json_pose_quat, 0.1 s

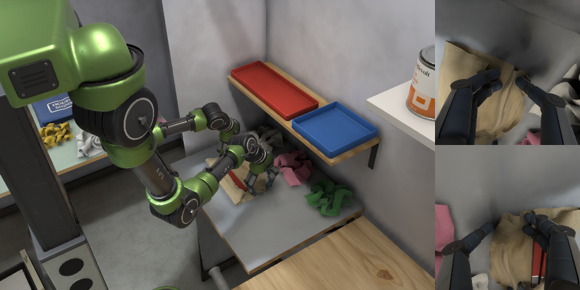R 549 -26 918, 0 0 -100, -100 5 0, 51, tips 0 -34 145, 12 35 147, -12 33 147. L 552 188 917, 1 0 -100, 98 21 1, 22, tips 0 22 145, 12 -20 146, -12 -15 146. Base. Camera -50 -884 1997, 35 68 -64, 86 -50 -7
{"right": {"position": [0.549, -0.026, 0.918], "rotation": [0.001, -0.689, 0.725, -0.002], "gripper": 0.051, "thumb": [0.000, -0.034, 0.145], "index": [0.012, 0.035, 0.147], "middle": [-0.012, 0.033, 0.147]}, "left": {"position": [0.552, 0.188, 0.917], "rotation": [0.005, 0.627, 0.779, 0.003], "gripper": 0.022, "thumb": [0.000, 0.022, 0.145], "index": [0.012, -0.020, 0.146], "middle": [-0.012, -0.015, 0.146]}, "base": [0.000, 0.000, 0.000]}

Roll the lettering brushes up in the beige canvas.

{"right": {"position": [0.548, -0.026, 0.930], "rotation": [0.005, -0.690, 0.723, -0.004], "gripper": 0.047, "thumb": [0.000, -0.033, 0.145], "index": [0.012, 0.030, 0.147], "middle": [-0.012, 0.032, 0.147]}, "left": {"position": [0.551, 0.187, 0.930], "rotation": [0.005, 0.629, 0.777, 0.002], "gripper": 0.023, "thumb": [0.000, 0.023, 0.145], "index": [0.012, -0.020, 0.147], "middle": [-0.012, -0.016, 0.147]}}
